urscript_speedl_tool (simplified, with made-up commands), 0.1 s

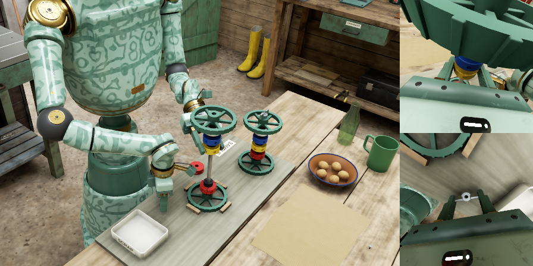R -73 901 871, -1 100 0, 19 0 -98, 51. L 68 715 911, 37 39 -84, -92 1 -40, 51. Base. Camera 939, 3 59 81, 100 -5 0

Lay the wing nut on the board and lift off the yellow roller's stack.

right: speedl(in_tool([-0.005, -0.001, 0.008, 0.00, 0.00, 0.00]), a=5)
right: rq_move(107)
left: speedl(in_tool([0.128, -0.043, -0.063, 0.00, 0.00, 0.00]), a=5)
left: rq_move(160)
set_base([0.000, 0.000, 0.00])
